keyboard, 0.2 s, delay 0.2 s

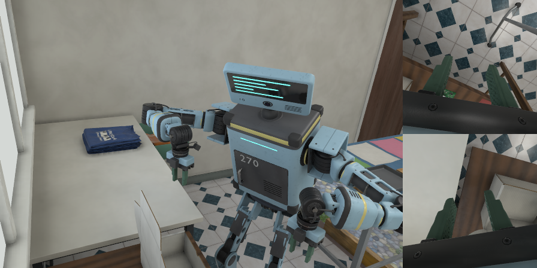R -50 725 1152, 1 100 -1, 78 -1 -62, 42. L 376 788 832, 0 100 -1, 67 -1 -74, 49. Base. Camera 1769, 2 40 91, 100 -6 0

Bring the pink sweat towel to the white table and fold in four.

B 2 21 1.6
